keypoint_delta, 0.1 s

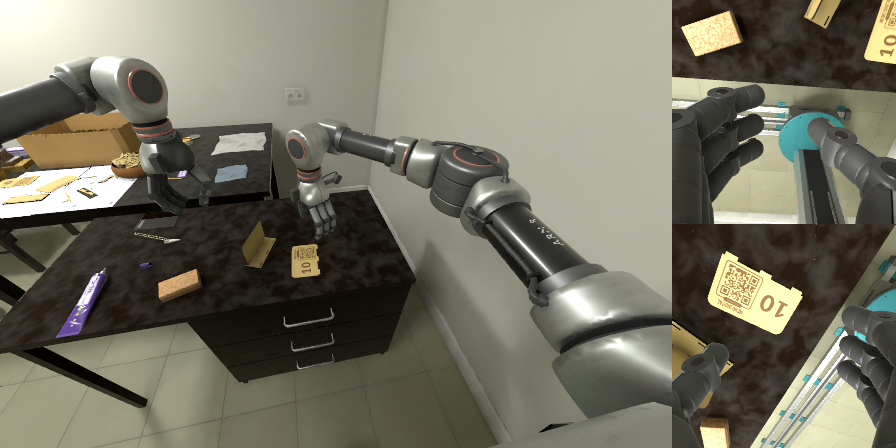R -65 443 517, 0 100 -1, 65 -1 -76, 83, tips 0 -51 145, 23 49 147, 0 49 147, -23 49 147. L -333 314 440, 0 100 0, 98 0 18, 32, tips 0 27 144, 23 -23 146, 0 -23 146, -23 -22 146. Base. Camera 1362, 0 66 75, 100 0 0

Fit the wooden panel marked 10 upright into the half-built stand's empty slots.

R485525499479499486521501519t500500500i500500500m500500500r500500500 L500500500495500499504500501t500501501i500497501m500497501r500496501 B500500500
